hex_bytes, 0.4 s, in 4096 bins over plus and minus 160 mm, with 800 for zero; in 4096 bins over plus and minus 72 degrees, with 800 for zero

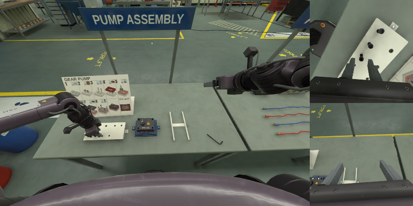R 280 311 358, -8 71 70, 99 0 12, 92. L -340 602 249, 0 100 0, -50 0 87, 32. Base. Camera 678, 0 78 62, 100 0 0

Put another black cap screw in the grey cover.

8027FC7FF8008008002A48087F98D1800800800CFB800800800
